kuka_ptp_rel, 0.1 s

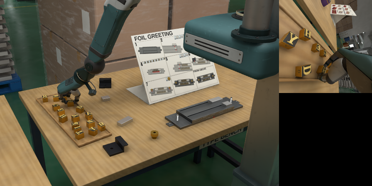R joints -31 88 66 -19 -39, 640 336 876, 40 -21 -89, 48 88 1, 13, tips 15 26 124, 15 65 126, 6 44 73. Torso joints 912. Base. Camera -449 706 1450, 76 -49 -43, -54 -84 1

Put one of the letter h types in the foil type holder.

PTP_REL {A1 0.10, A2 0.12, A3 -1.06, A4 2.10, A5 3.36}
GRIP(10.7)
